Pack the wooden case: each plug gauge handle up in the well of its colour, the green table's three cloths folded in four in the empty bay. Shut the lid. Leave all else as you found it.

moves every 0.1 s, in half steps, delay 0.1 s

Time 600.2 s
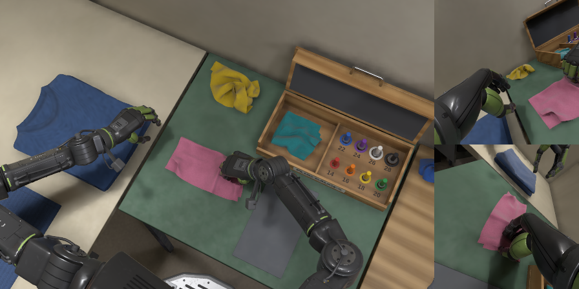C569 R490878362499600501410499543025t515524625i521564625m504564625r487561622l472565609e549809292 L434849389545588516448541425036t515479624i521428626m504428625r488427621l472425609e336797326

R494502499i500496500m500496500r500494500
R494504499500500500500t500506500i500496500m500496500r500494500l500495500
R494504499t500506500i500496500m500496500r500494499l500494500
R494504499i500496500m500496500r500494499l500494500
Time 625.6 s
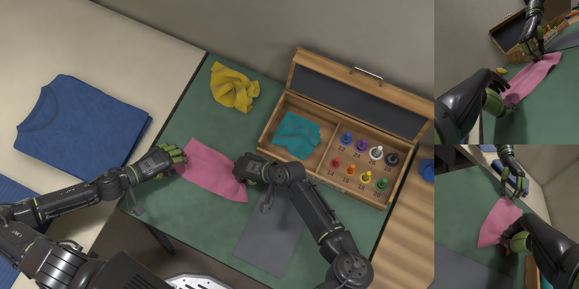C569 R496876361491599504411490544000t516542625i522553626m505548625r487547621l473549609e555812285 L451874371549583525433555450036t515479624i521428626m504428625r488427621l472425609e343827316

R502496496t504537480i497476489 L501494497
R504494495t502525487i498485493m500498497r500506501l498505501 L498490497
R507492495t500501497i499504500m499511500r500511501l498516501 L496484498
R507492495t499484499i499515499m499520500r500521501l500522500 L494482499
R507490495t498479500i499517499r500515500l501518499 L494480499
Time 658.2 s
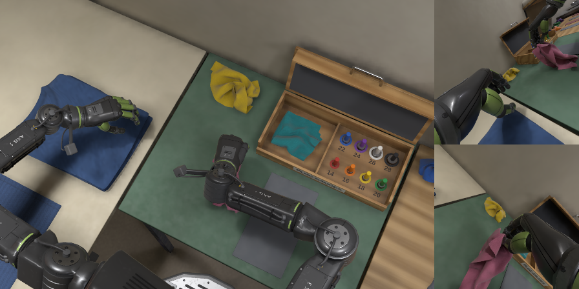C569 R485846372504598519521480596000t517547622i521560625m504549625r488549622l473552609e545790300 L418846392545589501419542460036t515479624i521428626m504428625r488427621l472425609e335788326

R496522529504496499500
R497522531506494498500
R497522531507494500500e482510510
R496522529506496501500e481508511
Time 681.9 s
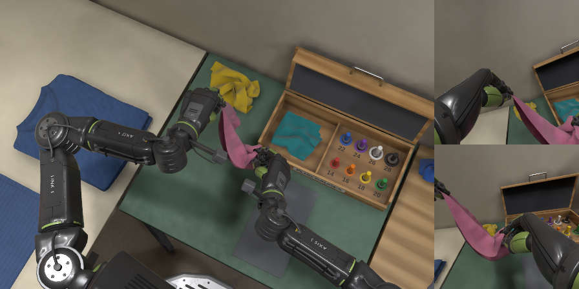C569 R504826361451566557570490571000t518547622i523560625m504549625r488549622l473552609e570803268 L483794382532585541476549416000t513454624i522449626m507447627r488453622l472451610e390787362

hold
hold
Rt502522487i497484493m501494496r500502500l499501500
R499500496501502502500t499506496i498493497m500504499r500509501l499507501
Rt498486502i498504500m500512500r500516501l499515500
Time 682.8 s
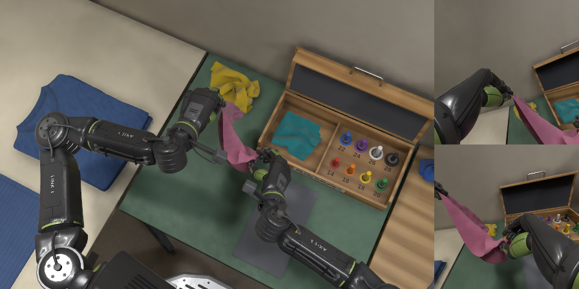C569 R505827360451566557571491570021t515529624i521566625m504564624r488564622l473566609e570804267 L483794382532585541476549416000t513454624i522449626m507447627r488453622l472451610e390787362

Rt500501500m500501501
R501498497
R501498497501500502500i500499500
hold
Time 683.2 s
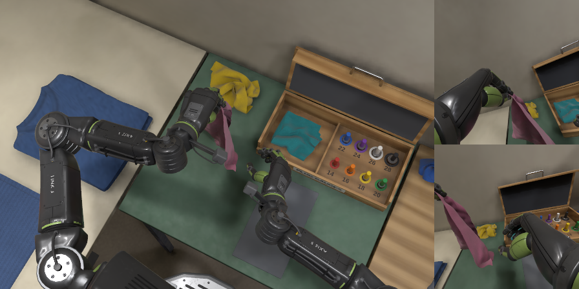C569 R505827360451564559572492569028t515526624i521569626m504568626r487568622l473571609e570805266 L483794382532585541476549416000t513454624i522449626m507447627r488453622l472451610e390787362

hold
hold
hold
hold
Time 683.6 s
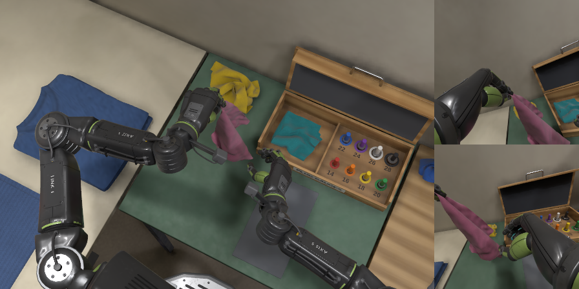C569 R505827360450564559572492569027t515526624i521568626m504568626r487568622l473571609e570805266 L483794382532585541476549416000t513454624i522449626m507447627r488453622l472451610e390787362

hold
hold
hold
hold
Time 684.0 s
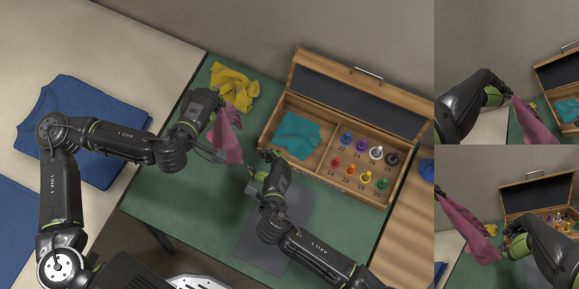C569 R505827360450564559572492569027t515526624i521568626m504568626r487568622l473571609e570805266 L483794382532585541476549416000t513454624i522449626m507447627r488453622l472451610e390787362

hold
hold
hold
R502504489501502504500
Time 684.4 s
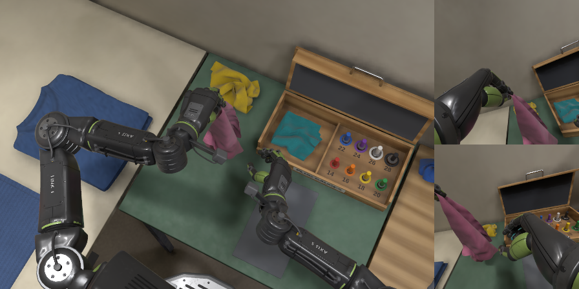C569 R505827360450564559572492569027t515526624i521568626m504568626r487568622l473571609e570805266 L483794382532585541476549416000t513454624i522449626m507447627r488453622l472451610e390787362

R507508478504506509500
R511514466509508513500
R513518459511510517500
R508522456512512518500
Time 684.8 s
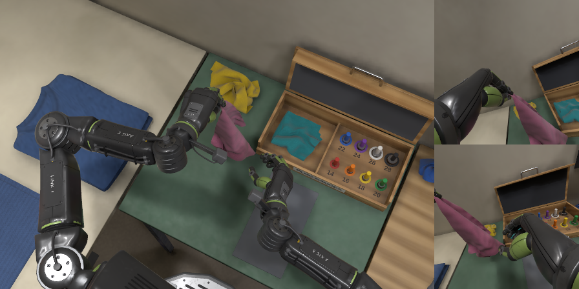C569 R506829356449559563575494566027t515526624i521568626m504568626r487568622l473571609e571808261 L483794382532585541476549416000t513454624i522449626m507447627r488453622l472451610e390787362

R502522457514514517500
R493524461513514515500e489542466
R485526464513514515500e486542476
R485520471511512512500
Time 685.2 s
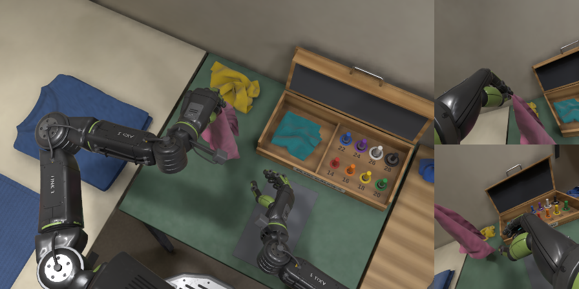C569 R508833348449547572581498559027t515526624i521568626m504568626r487568622l473571609e570817251 L483794382532585541476549416000t513454624i522449626m507447627r488453622l472451610e390786362

R488514479508510509500
hold
R497500495
R499498498
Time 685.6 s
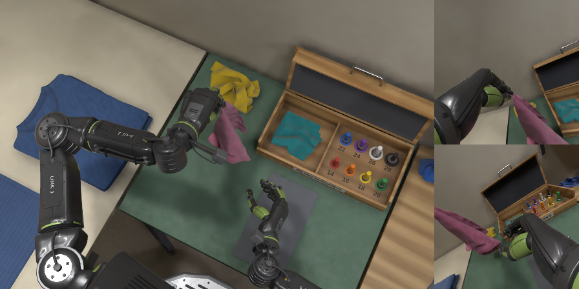C569 R505837343451537579585501552027t515526624i521568626m504568626r487568622l473571609e567824248 L483794382532585541476549416000t513454624i522449626m507447627r488453622l472451610e390787362

hold
hold
hold
hold
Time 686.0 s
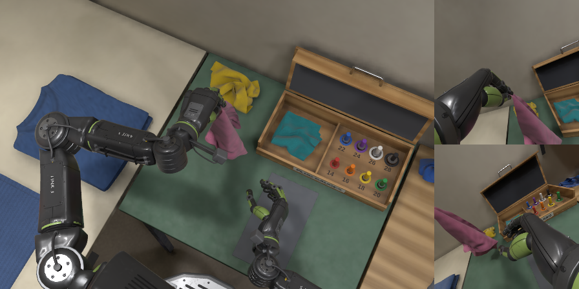C569 R505837343451537579585501552027t515526624i521568626m504568626r487568622l473571609e567824248 L483794382532585541476549416000t513454624i522449626m507447627r488453622l472451610e390787362

hold
hold
hold
hold
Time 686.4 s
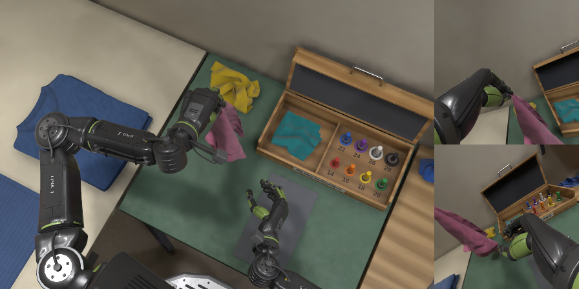C569 R505837343451537579585501552027t515526624i521568626m504568626r487568622l473571609e567824248 L483794382532585541476549416000t513454624i522449626m507447627r488453622l472451610e390787362

hold
hold
hold
hold
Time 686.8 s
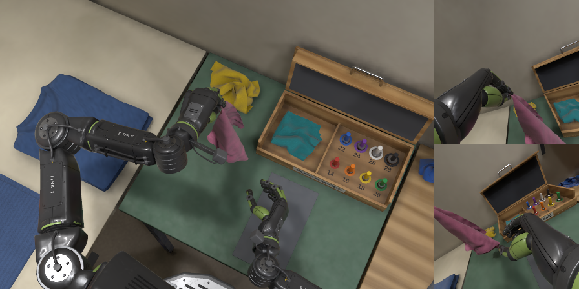C569 R505837343451537579585500552027t515526624i521568626m504568626r487568622l473571609e567824248 L483794382532585541476549416000t513454624i522449626m507447627r488453622l472451610e390787362

hold
hold
hold
hold
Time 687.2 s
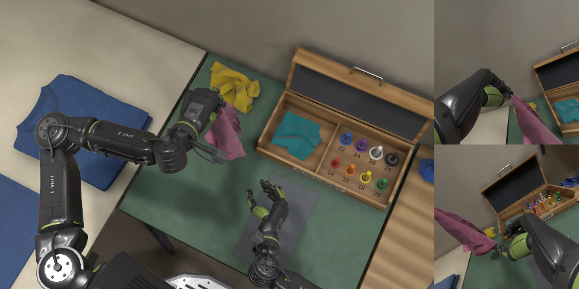C569 R505837343451537579585500552027t515526624i521568626m504568626r487568622l473571609e567824248 L483794382532585541476549416000t513454624i522449626m507447627r488453622l472451610e390787362

hold
hold
hold
hold
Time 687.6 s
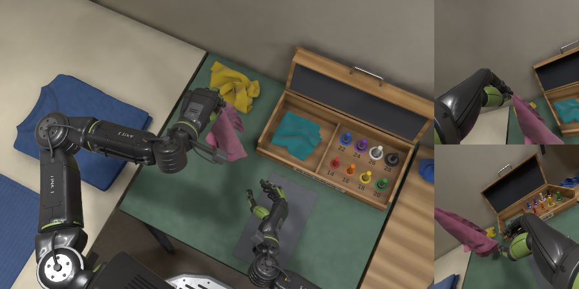C569 R505837343451537579585500552027t515526624i521568626m504568626r487568622l473571609e567824248 L483794382532585541476549416000t513454624i522449626m507447627r488453622l472451610e390787362

hold
hold
hold
hold
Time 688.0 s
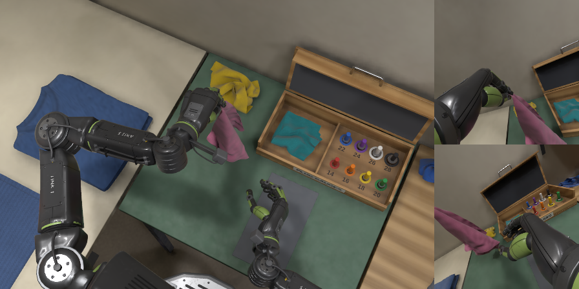C569 R505837343451537579585500552027t515526624i521568626m504568626r487568622l473571609e567824248 L483794382532585541476549416000t513454624i522449626m507447627r488453622l472451610e390787362

hold
hold
hold
hold
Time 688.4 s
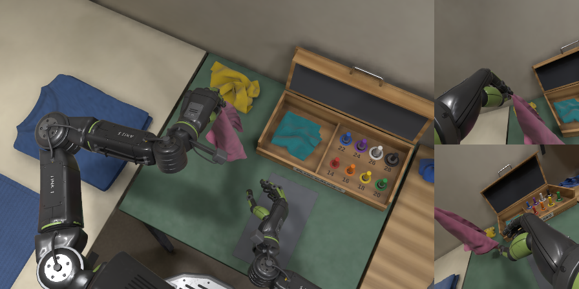C569 R505837343451537579585500552027t515526624i521568626m504568626r487568622l473571609e567824248 L483794382532585541476549416000t513454624i522449626m507447627r488453622l472451610e390787362

hold
hold
hold
hold
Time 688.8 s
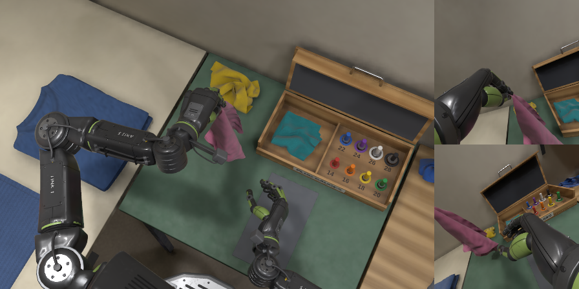C569 R505837343451537579585500552027t515526624i521568626m504568626r487568622l473571609e567824248 L483794382532585541476549416000t513454624i522449626m507447627r488453622l472451610e390787362

hold
hold
hold
hold
